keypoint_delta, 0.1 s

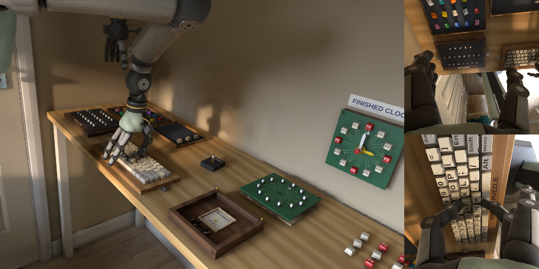R -164 452 854, -3 100 -2, -75 -4 -66, 30, tips 0 -25 145, 23 88 141, 0 23 146, -23 82 144. L -296 235 1178, 0 100 0, 53 0 -85, 126, tips 0 76 145, 23 -74 147, 0 -74 147, -23 -74 147. Base. Camera 1317, 5 39 92, 99 -12 0

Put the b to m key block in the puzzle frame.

R500500500504500503497500497t500499500i500501499m500500500r500500500 L500500500500500500500500500 B500500500
